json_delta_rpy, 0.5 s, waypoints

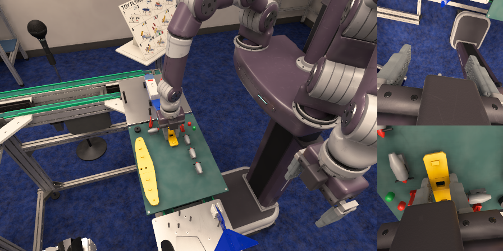R 416 -55 959, 0 0 -100, 100 -1 0, 32. L 252 400 1234, 0 0 -100, 0 -100 0, 94. Base. Camera 563 522 1685, -23 -62 -75, -95 32 3

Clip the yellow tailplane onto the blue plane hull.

{"right": {"position": {"x": 2.5, "y": -27.6, "z": 33.2}, "rotation": {"roll": 0.1, "pitch": -0.4, "yaw": -16.5}, "grip": 0.28}, "left": {"position": {"x": -0.4, "y": -0.1, "z": 0.1}}, "base": {"forward": 0.1, "left": 0.2, "turn_left": 0.0}}
